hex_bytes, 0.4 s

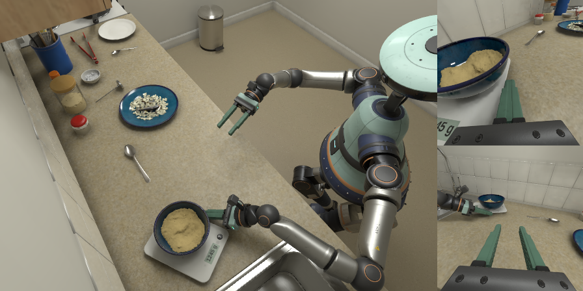R 23 777 641, -63 27 -73, -75 1 66, 40. L -59 890 372, -86 45 22, 25 0 97, 0. Camera 908, 0 81 59, 100 0 0

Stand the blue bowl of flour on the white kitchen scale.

800800800800800800800800800800800800800FFD
